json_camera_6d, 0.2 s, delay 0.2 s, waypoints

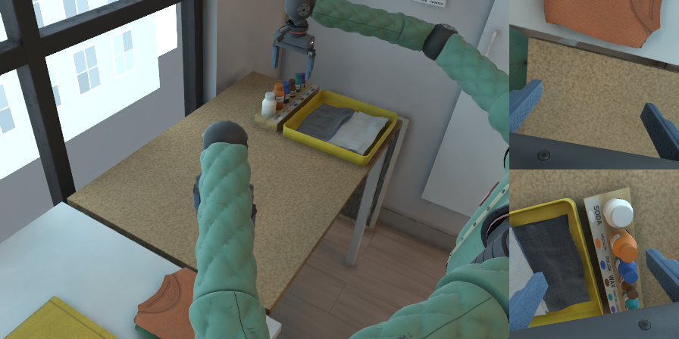R 119 -322 1516, -7 78 62, -85 -37 37, 110. L -65 116 999, -5 78 62, -85 -36 38, 110. Base. Camera 1661, 6 -78 -62
{"right": {"position": [0.119, -0.322, 1.516], "rotation": [-0.518, 0.503, -0.692, -0.853, -0.366, 0.372], "gripper": 0.110}, "left": {"position": [-0.065, 0.116, 0.999], "rotation": [-0.518, 0.508, -0.688, -0.854, -0.356, 0.380], "gripper": 0.110}, "base": [0.000, 0.000, 0.000]}

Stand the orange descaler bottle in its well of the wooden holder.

{"right": {"position": [0.139, -0.305, 1.479], "rotation": [-0.517, 0.501, -0.694, -0.853, -0.367, 0.371], "gripper": 0.110}, "left": {"position": [-0.066, 0.114, 0.998], "rotation": [-0.518, 0.508, -0.689, -0.853, -0.368, 0.370], "gripper": 0.110}, "base": [-0.001, 0.000, 0.000]}
